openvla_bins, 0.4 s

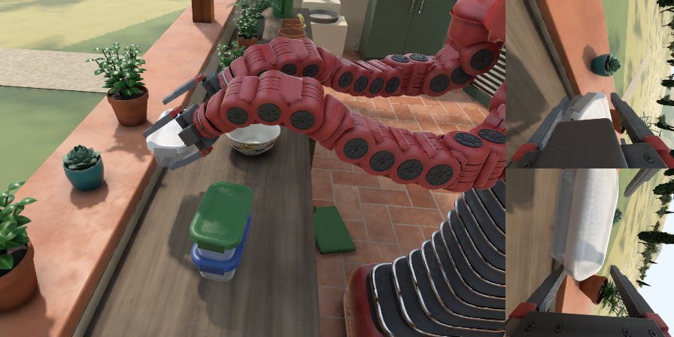R -183 -137 915, -85 44 28, -52 -66 -55, 80. L -196 -42 792, -75 34 57, -57 -77 -30, 80. Camera 632, 3 -80 -60

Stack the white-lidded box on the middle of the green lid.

159 150 81 127 135 132 255 155 150 81 128 133 132 255
